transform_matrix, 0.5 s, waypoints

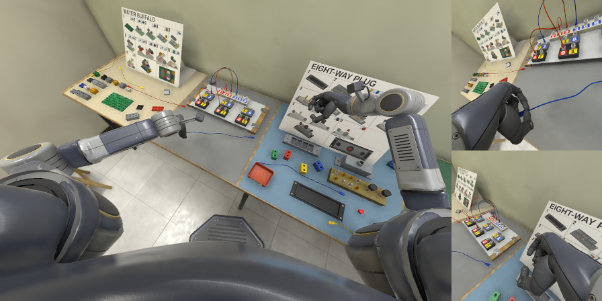R 537 -267 219, 0 50 -86, 100 0 0, 13, tips 17 27 107, 17 67 108, 6 43 75, -10 40 66, -21 39 60. L 494 228 91, 1 -5 -100, -93 -36 1, 0, tips 18 -37 106, 20 -53 108, 6 -45 63, -10 -42 56, -22 -42 51. Base. Camera 99 6 666, 49 5 -87, 9 -100 0
right matrix: -0.002 1.000 -0.002 0.537 0.863 0.003 0.504 -0.267 0.504 -0.001 -0.863 0.219; gripper: 0.013; thumb: 0.017 0.027 0.107; index: 0.017 0.067 0.108; middle: 0.006 0.043 0.075; ring: -0.010 0.040 0.066; little: -0.021 0.039 0.060
left matrix: 0.358 -0.934 0.007 0.494 -0.932 -0.358 -0.046 0.228 0.045 0.010 -0.999 0.091; gripper: 0.000; thumb: 0.018 -0.037 0.106; index: 0.020 -0.053 0.108; middle: 0.006 -0.045 0.063; ring: -0.010 -0.042 0.056; little: -0.022 -0.042 0.051
base: 0.000 0.000 0.000

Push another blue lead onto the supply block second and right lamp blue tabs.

right matrix: -0.002 1.000 -0.003 0.538 0.864 0.004 0.503 -0.268 0.503 -0.001 -0.864 0.209; thumb: 0.018 0.027 0.106; middle: 0.007 0.043 0.075; ring: -0.010 0.039 0.066; little: -0.020 0.039 0.060
left matrix: 0.243 -0.970 0.010 0.510 -0.966 -0.243 -0.092 0.129 0.092 0.013 -0.996 0.159; thumb: 0.019 -0.041 0.105; index: 0.020 -0.048 0.105; middle: 0.006 -0.045 0.062; ring: -0.011 -0.042 0.056; little: -0.021 -0.042 0.051
